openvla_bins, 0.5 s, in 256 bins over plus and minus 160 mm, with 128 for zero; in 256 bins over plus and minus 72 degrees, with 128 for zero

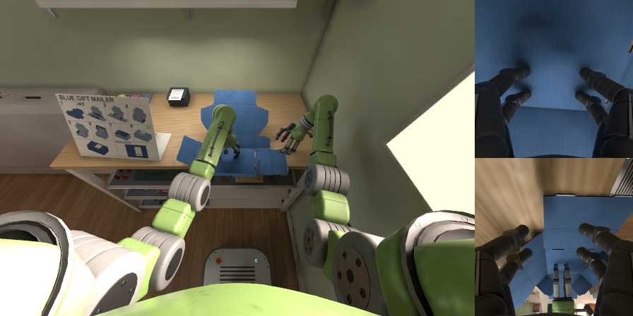R 220 -64 787, -44 51 74, 0 82 -57, 63, tips 18 -40 146, 18 40 146, -18 40 147, -18 -40 147. L -51 -20 813, 0 56 83, -100 2 -1, 63, tips 18 41 146, 18 -38 147, -18 -40 147, -18 39 146. Base. Head 0 55. Camera 1533, 0 -57 -82

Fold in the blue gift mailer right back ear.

90 113 168 128 124 136 129 128 128 128 128 128 128 128 128 128 128 128 128 128 128 128 128 128 128 151 128 128 128 128 125 128 128 128 128 128 128 129 128 128 128 128 128
